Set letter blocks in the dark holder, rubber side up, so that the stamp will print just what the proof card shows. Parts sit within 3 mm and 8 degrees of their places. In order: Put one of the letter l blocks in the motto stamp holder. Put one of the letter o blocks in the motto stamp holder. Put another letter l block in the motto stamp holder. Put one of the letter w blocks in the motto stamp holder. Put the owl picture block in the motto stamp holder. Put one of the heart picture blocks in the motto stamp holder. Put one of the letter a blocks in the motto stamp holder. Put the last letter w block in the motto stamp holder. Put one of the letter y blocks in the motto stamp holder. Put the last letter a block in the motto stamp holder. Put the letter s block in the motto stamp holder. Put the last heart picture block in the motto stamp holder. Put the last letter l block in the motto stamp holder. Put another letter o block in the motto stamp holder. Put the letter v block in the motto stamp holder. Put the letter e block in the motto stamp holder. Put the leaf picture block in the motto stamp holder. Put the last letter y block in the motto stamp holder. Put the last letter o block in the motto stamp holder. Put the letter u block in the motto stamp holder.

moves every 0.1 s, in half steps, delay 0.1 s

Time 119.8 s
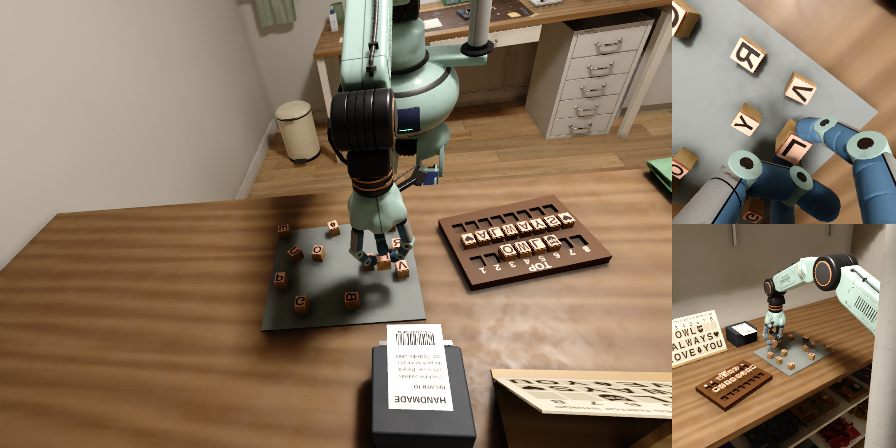C543 R501614348500600500516500401029t500528602i517509647m482509647e515518428

R571490537501416498500
R572494540501416498500
R570494539501416498500
R568496538501416498500
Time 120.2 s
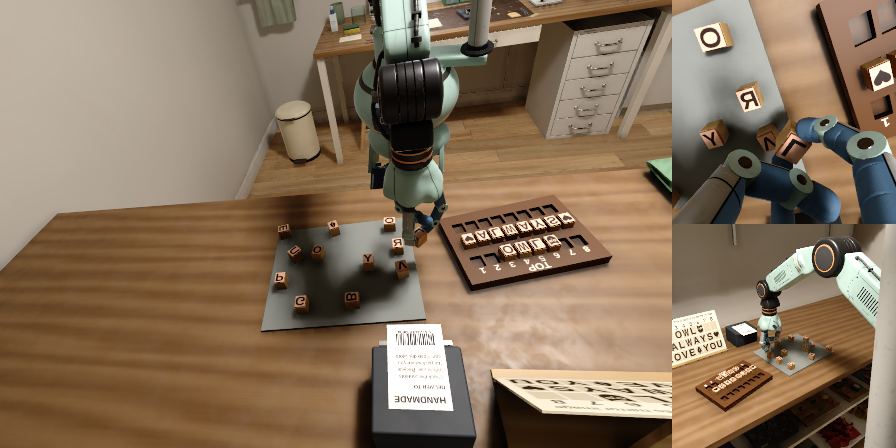C543 R519611358500600501577500437029t500528603i517509647m482509647e524505434

R569502536501416498500
R567510536501418498500
R558516531501426498500
R535522520500448500500
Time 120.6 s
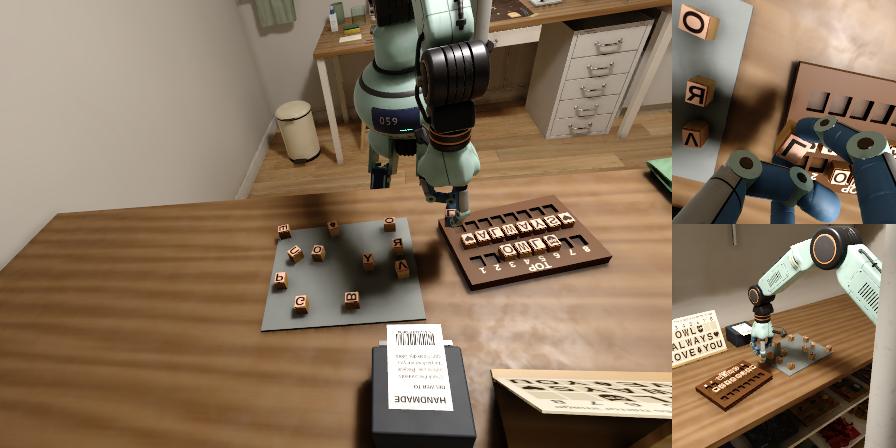C543 R532612365500600501599500488029t500528602i517509647m482508647e529501436

R514524509500472500500
R504516502501488498500
hold
R500500500
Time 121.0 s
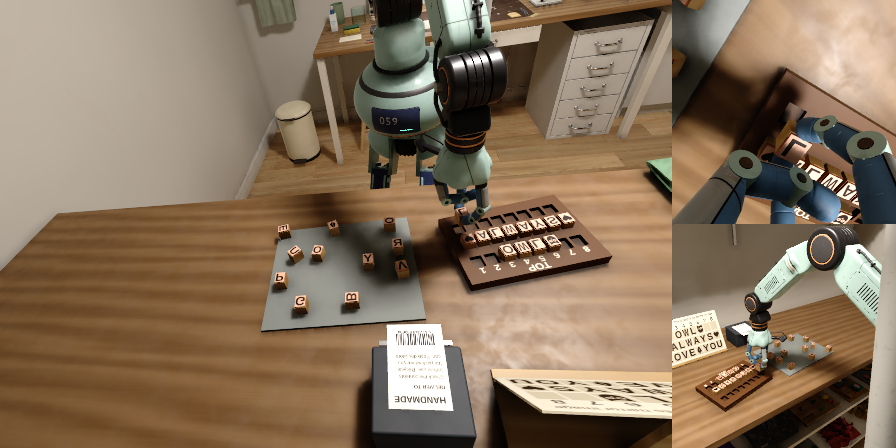C543 R537616368500600501599499515029t500528603i517509647m482509647e532501436

hold
R500500500
R495506506502500501500
R492512512503498503500
R493516510
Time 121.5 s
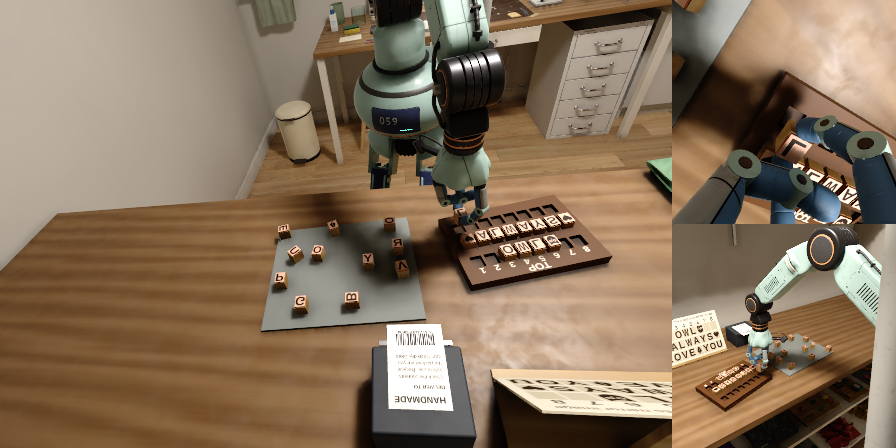C543 R536617369500600502599500515029t500528602i517509647m482508647e532501436

R498516504
R500516500
R500514500
R498514499
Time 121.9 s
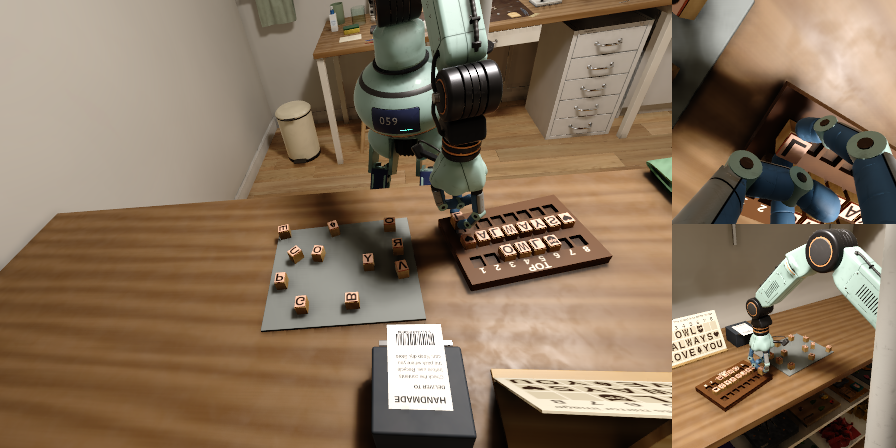C543 R536620369499600503599501515029t500528602i517509647m482508647e532503435

R498510499
R500506500
Ri498501499m502502500
Ri498501498m502503500
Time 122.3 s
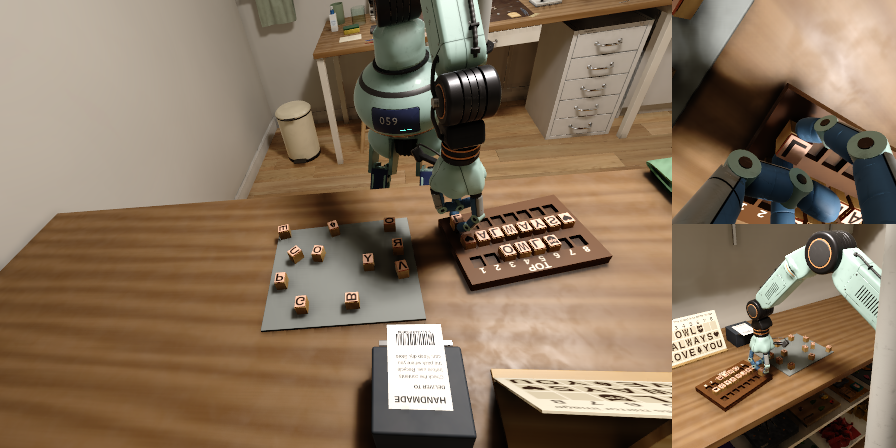C543 R536622369499600502599500515029t500528603i517509647m482508646e532504434

Ri497502498m504504501
Ri505505499m501504500
Ri510507500m500503500
Ri511506500m499499498
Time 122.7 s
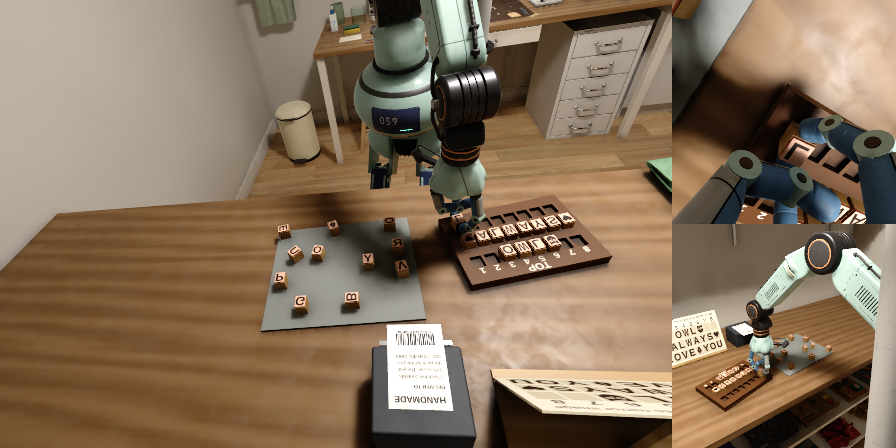C543 R536622369499600503599500515035t500528602i522513646m482513647e532504434

Ri509504501m498497499
Ri501500501m498498500
Ri497498500
hold
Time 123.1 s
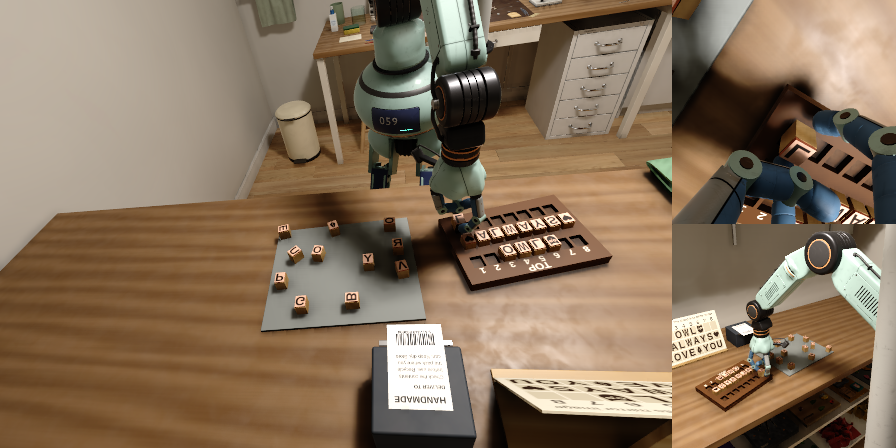C543 R536622369499600503599501515040t500528603i528516647m480511647e532504434

Ri497498500
hold
hold
Ri491495500m504499500
hold
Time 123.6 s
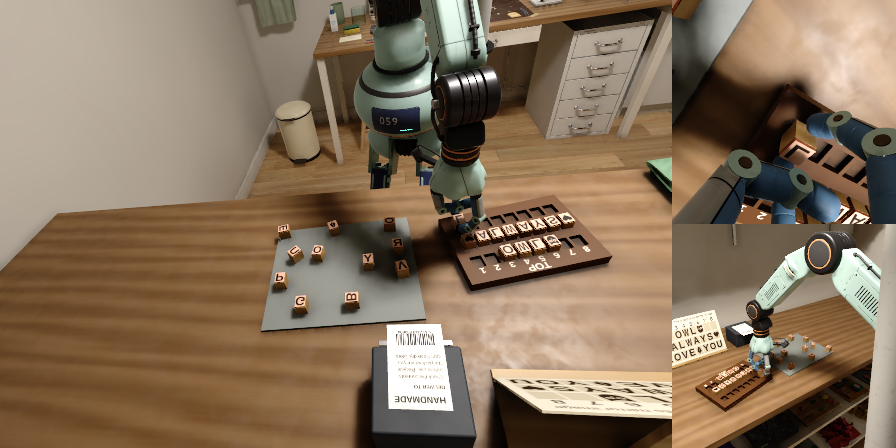C543 R536622369499600503599501515037t500528602i525514647m480511647e532504434

hold
Ri495497499
Ri493497498m504498498
Ri491497497m506498497
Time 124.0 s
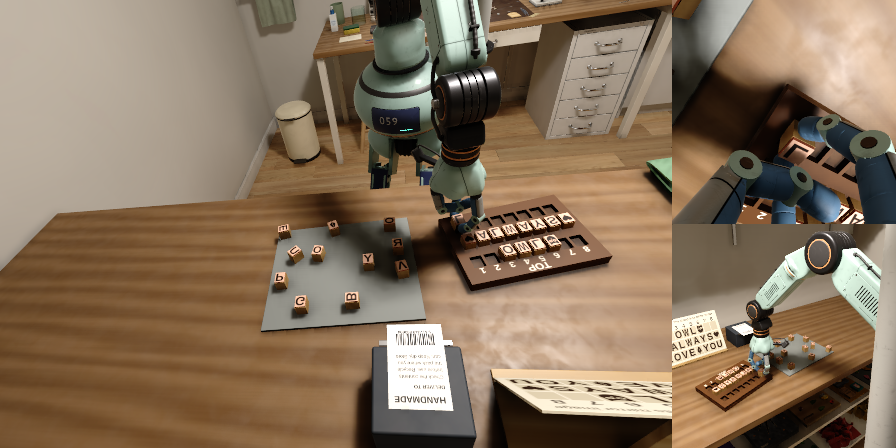C543 R536622369499600503599501515031t500528602i519510647m481510647e532504434

Ri489497496m509497496
Ri489498496m510498496
Ri488499495m512498496
hold
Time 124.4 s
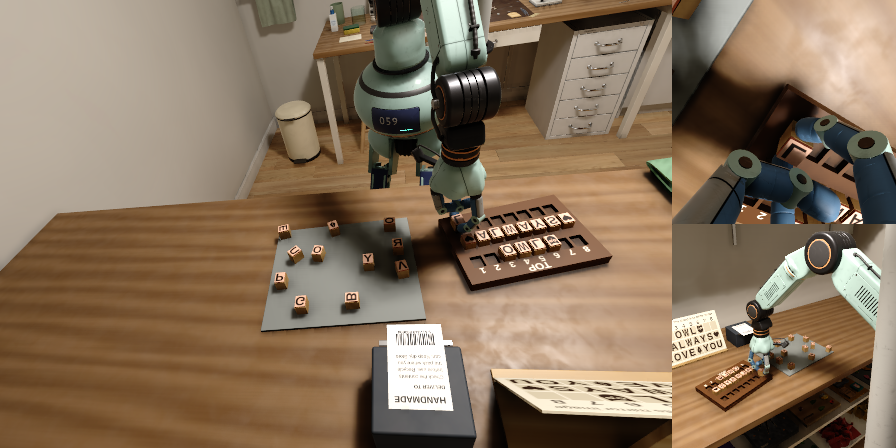C543 R536622369499600503599501515030t500528603i517509647m482509647e532504434

hold
R497500503
R494500504
R494502504
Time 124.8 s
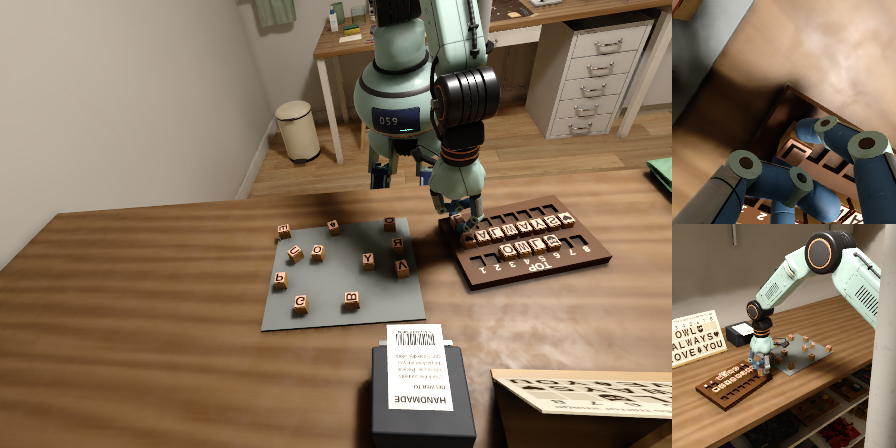C543 R535622370499600502599500515030t500528602i517509647m481509647e531504434

R497504503
R500504500
hold
hold
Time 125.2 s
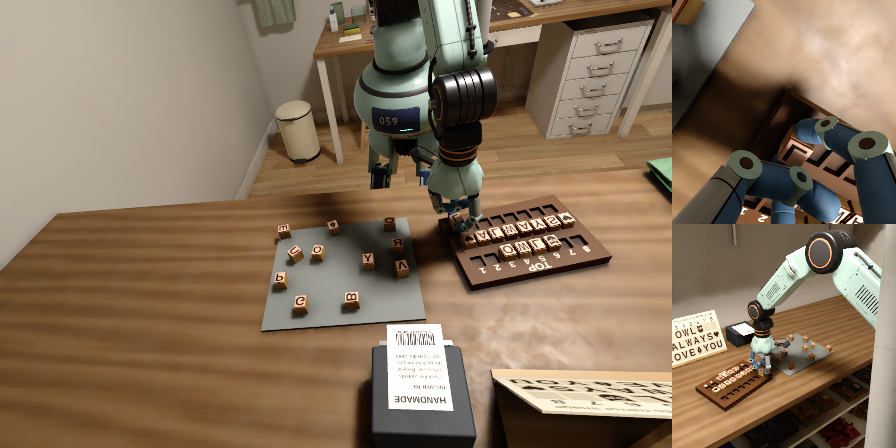C543 R535623370499600502599500515030t500528603i517509647m482509647e531504434

hold
Ri510506499m494503500
Ri508505498m491505500
Ri508505498m490506500
Ri507504500m495503500
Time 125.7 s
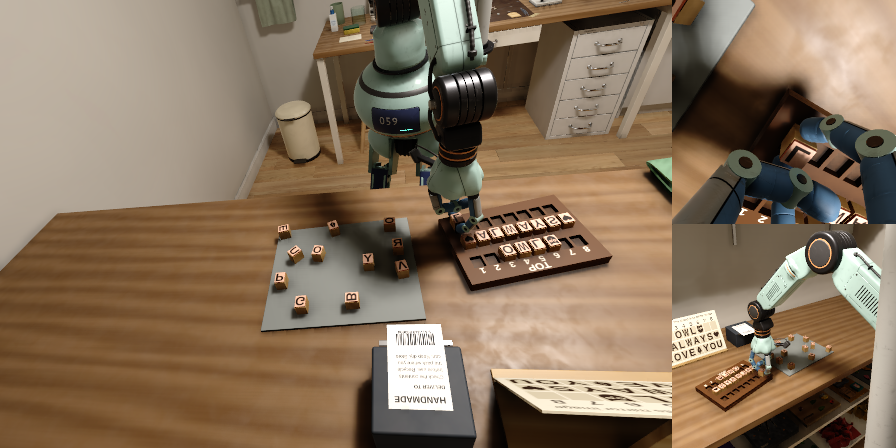C543 R535623370499600503599500515036t500528602i522513645m478511647e531504434

Ri502501502m502500500
Ri500500502m507497500
Ri498499501
Rm503499500
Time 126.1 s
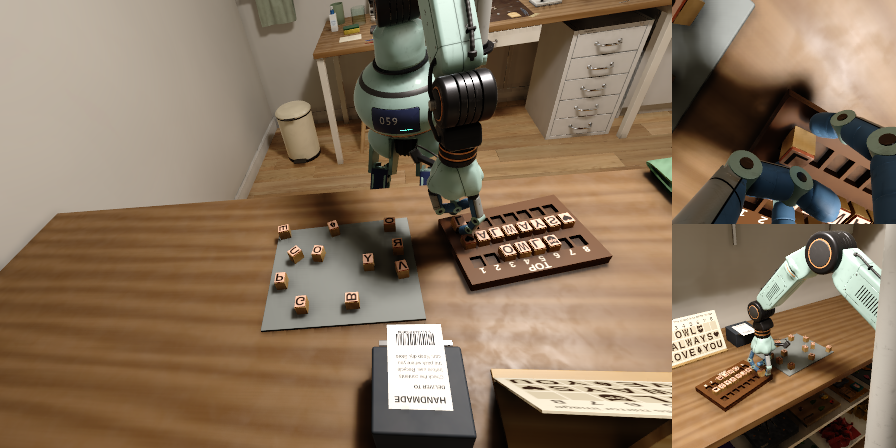C543 R535623370499600503599501515042t500528602i527515646m476513647e531504434

hold
hold
Ri491495500m504498500
hold
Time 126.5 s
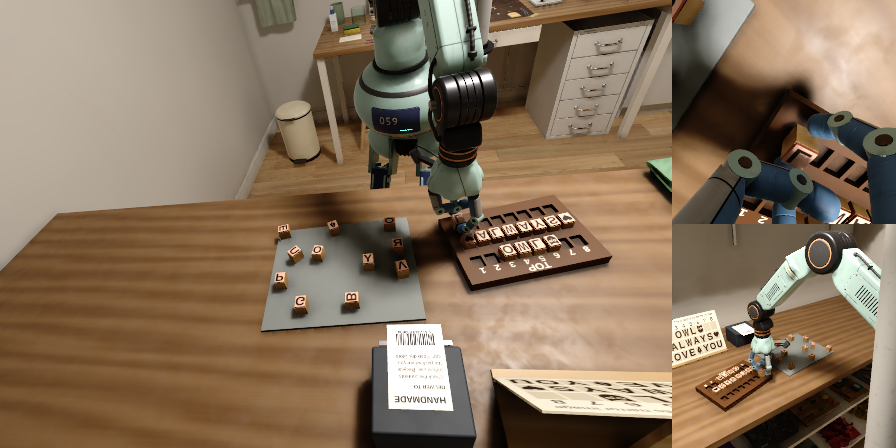C543 R535623370499600503599501515039t500528602i525515646m479512647e531504434

hold
Ri496497500
Ri494497499m504498499
Ri492496499m506497498
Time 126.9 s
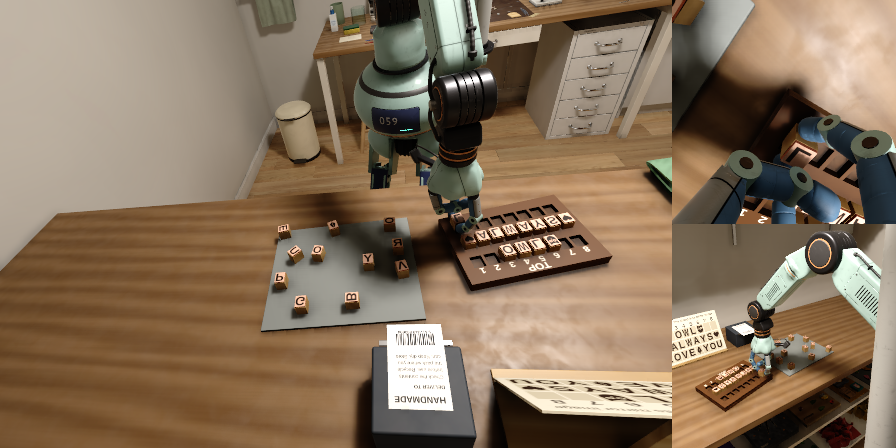C543 R535623370499600503599501515032t500528602i519510647m481510647e531504434

Ri490496498m508497498
Ri490497497m510497497
Ri489499495m512498496
Ri490501495m513499495
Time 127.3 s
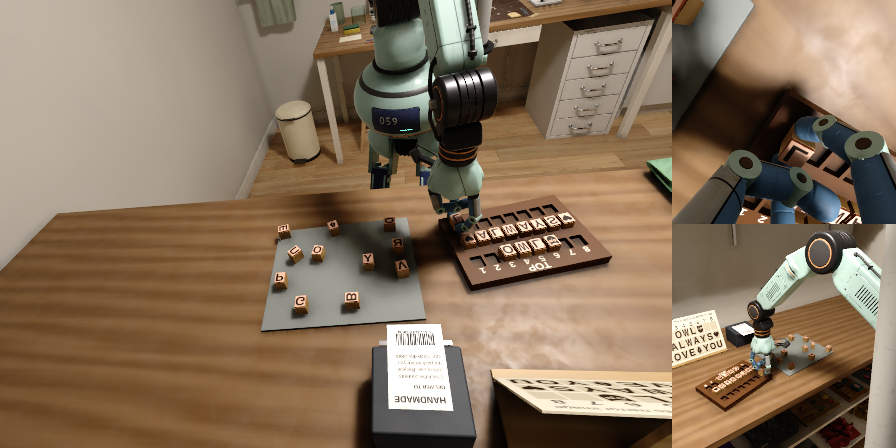C543 R535623370499600503599500515029t500528603i517508648m482509647e531504434

hold
hold
R497500501
R496502500
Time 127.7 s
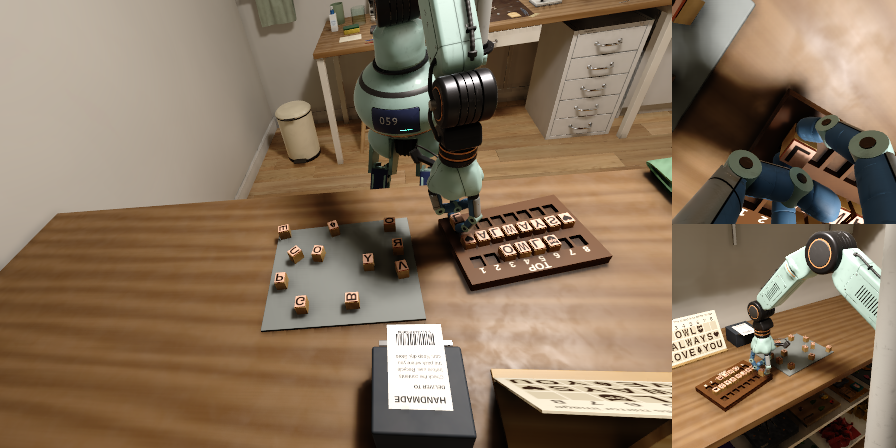C543 R535623370499600503599500515030t500528602i518510647m483509647e531504434

R496504500
hold
R498504499
hold
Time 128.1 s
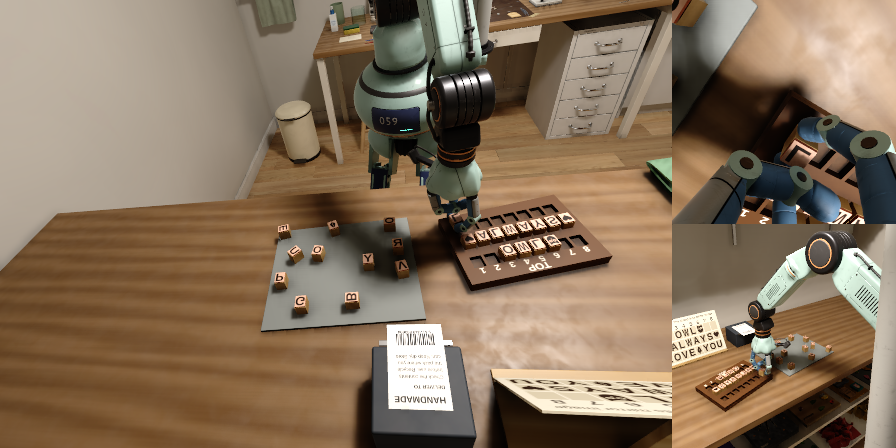C543 R534623370499600502599500515030t500528603i519510647m483510647e531504434

R500504500
hold
Ri508504500m498501500
Ri510506500m496502500
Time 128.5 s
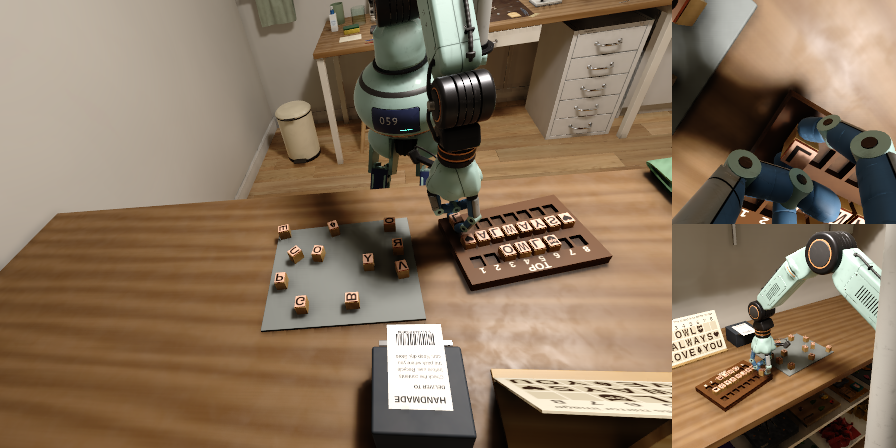C543 R534623370499600503599500515030t500528602i519510647m484510647e531504434

Ri510506499m495503500
Ri508505500m497502500
Ri501501500m499500500
Ri498499500m501499500
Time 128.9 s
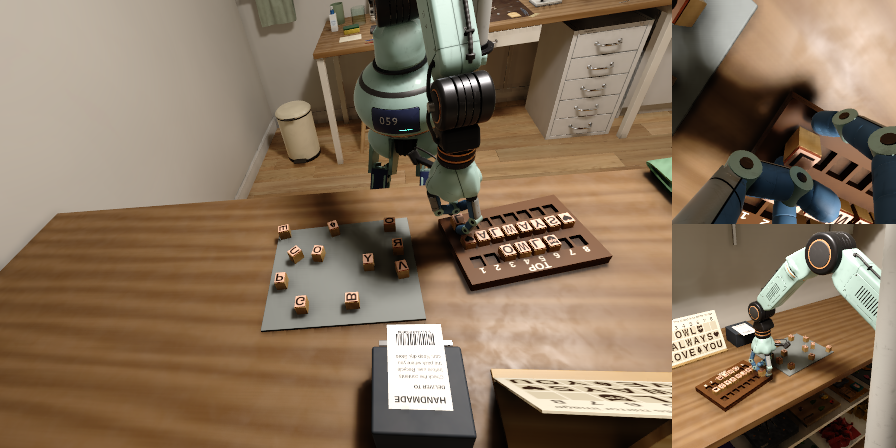C543 R534624370499600503599500515042t500528602i530517647m479512647e531504434

hold
hold
hold
hold
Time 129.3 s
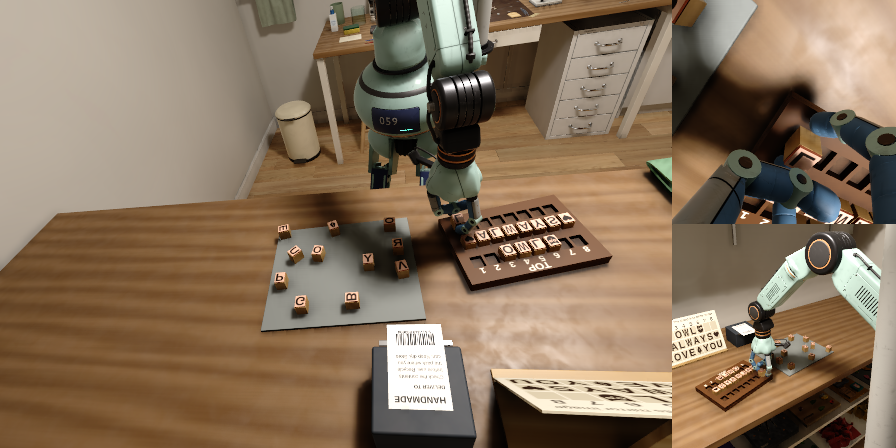C543 R534624370499600503599501515039t500528603i527515647m480512647e531504434

Ri499500500
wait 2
R506494501
R513488501
R511490501
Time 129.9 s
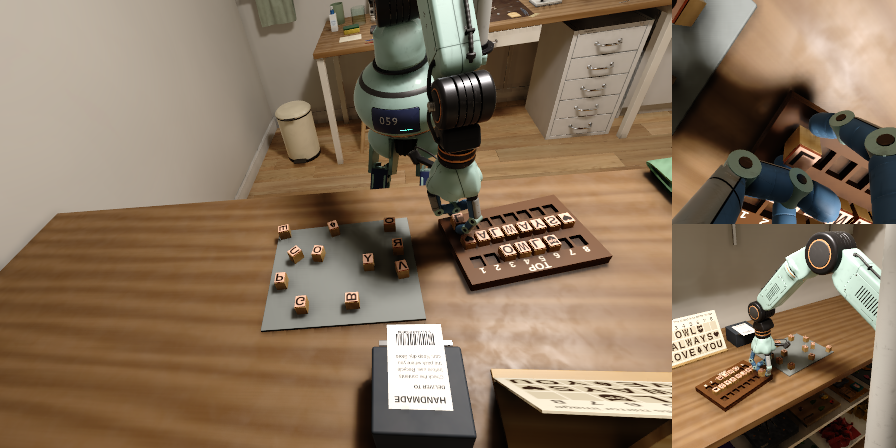C543 R535623370499600502599501515039t500528602i526515646m480511647e532503435

hold
hold
hold
R500500500
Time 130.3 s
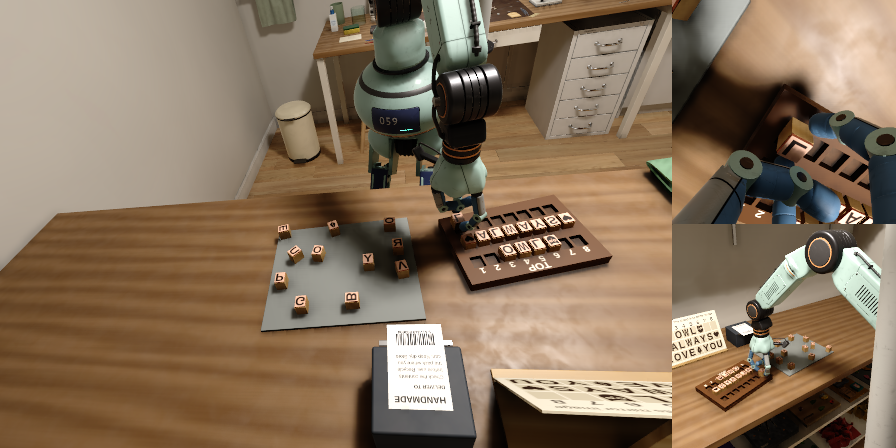C543 R536622370499600503599501515039t500528602i526515646m480511647e532503435

Ri490494500m503498500
hold
hold
Ri495497500m502499500
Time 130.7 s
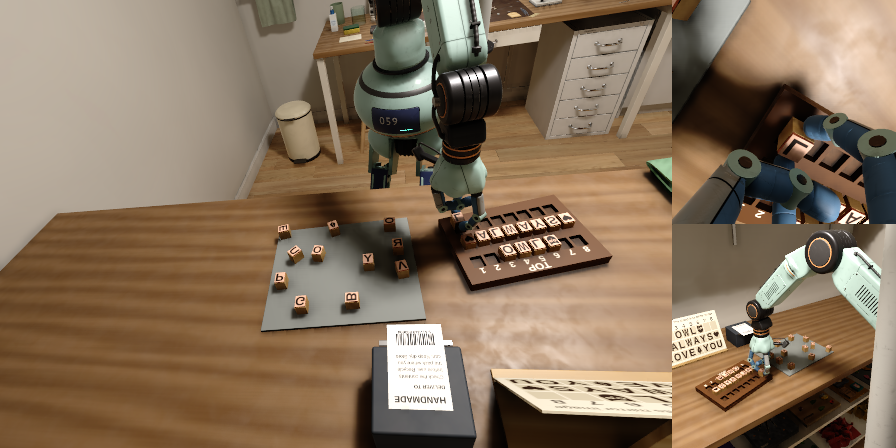C543 R536622370499600503599501515032t500528603i520511647m482510647e532503435

Ri493497499m504499499
Ri492496498m506498498
Ri490496497m508498498
Ri490496496m510498497
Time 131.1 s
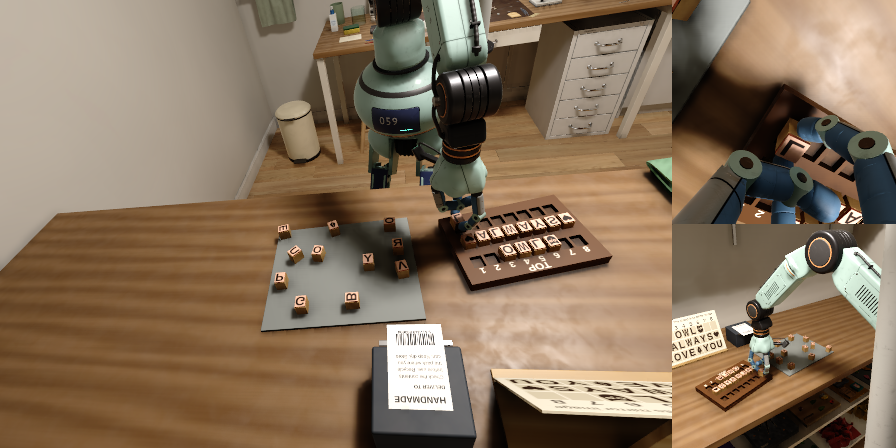C543 R536622370499600503599500515031t500528602i518510648m481510647e532503435

Ri489497495m511498496
Ri489499494m513498495
hold
hold
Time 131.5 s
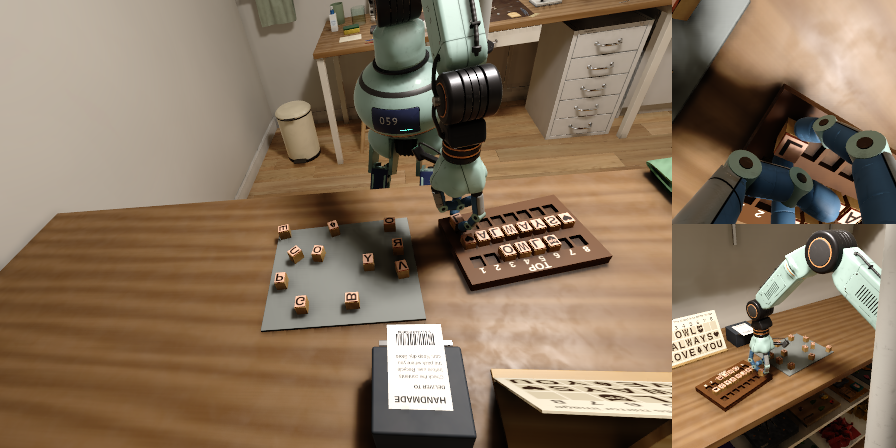C543 R536622370499600503599500515029t500528603i517508647m482509647e532503435

R500492500495504502500
R502482501489508504500
R505480503485510504500
R506482501482510505500
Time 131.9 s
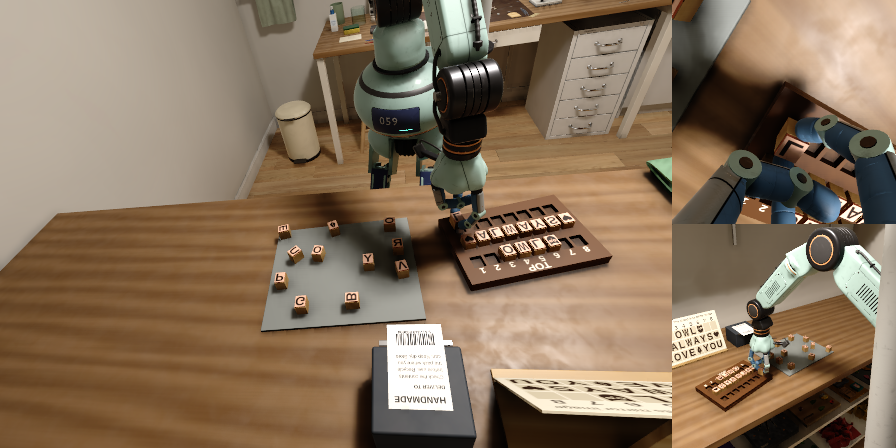C543 R536620370498600499599502512030t500528602i518508646m482509647e532501436

R504488500485508504500
R504494500490506502500
hold
hold
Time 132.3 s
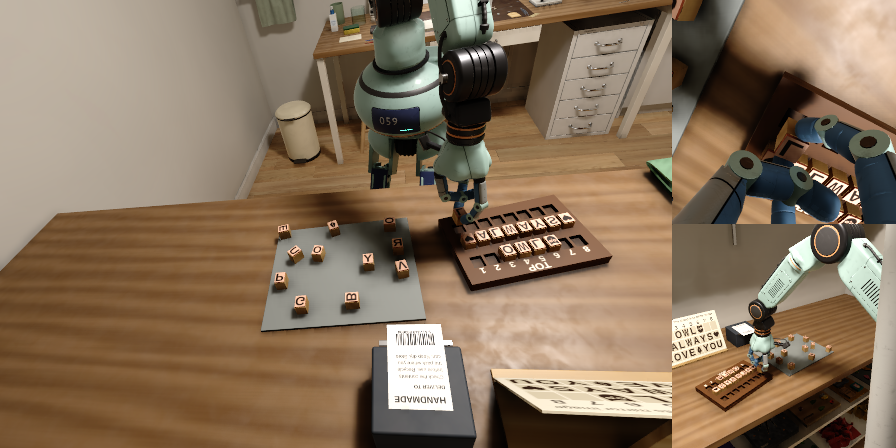C543 R537617369495599488600506505029t500528603i518509646m482509647e533496440

hold
R497506501499500497500
R494514499497500497500
R496516498497500497500
